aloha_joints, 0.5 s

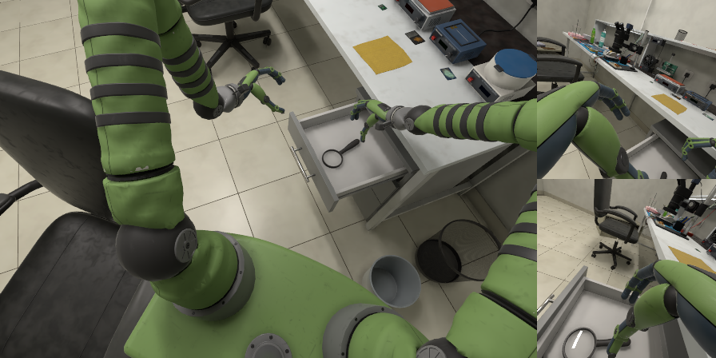R joints 8 65 17 91 -56 -5 10, 704 -10 697, 1 24 -97, 77 62 15, 70, tips 15 -1 145, 23 83 144, 6 84 144. L joints 12 39 -15 129 -42 -58 55, 615 253 827, 42 -69 -59, -90 -41 -15, 88, tips 15 10 144, 23 -93 144, 6 -93 144. Torso joints 420. Camera 31 27 1512, 40 18 -90, 41 -91 0
[0.203, 0.685, -0.270, 2.250, -0.727, -1.020, 0.964, 0.75, 0.015, 0.010, 0.144, 0.023, -0.093, 0.144, 0.006, -0.093, 0.144, 0.147, 1.137, 0.293, 1.588, -0.977, -0.089, 0.182, 0.59, 0.015, -0.001, 0.145, 0.023, 0.083, 0.144, 0.006, 0.084, 0.144, 0.420]

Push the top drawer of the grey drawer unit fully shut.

[0.227, 0.976, -0.220, 2.224, -0.568, -1.197, 0.854, 0.65, 0.015, 0.008, 0.143, 0.023, -0.083, 0.144, 0.006, -0.084, 0.144, 0.427, 1.003, 0.517, 1.779, -0.888, -0.108, 0.320, 1.00, 0.015, -0.027, 0.142, 0.023, 0.111, 0.144, 0.006, 0.111, 0.144, 0.420]
